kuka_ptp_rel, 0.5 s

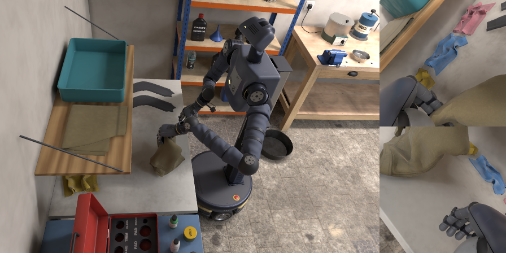R joints 9 20 -62 132 -10 -93 48, 325 -11 882, 0 1 -100, 96 27 0, 59, tips 15 10 124, 21 84 125, 4 84 125, -12 85 122, -27 87 109. L joints 57 65 -64 121 57 -55 29, 505 208 1014, 7 -4 -100, -87 49 -9, 3, tips 17 -39 124, 17 -58 125, 3 -55 125, -13 -52 122, -27 -52 109. Torso joints 765. Base. Camera 723 1183 2204, -22 -65 -73, -97 18 13

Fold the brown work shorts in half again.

R: GRIP(59.6)
L: GRIP(0.0)
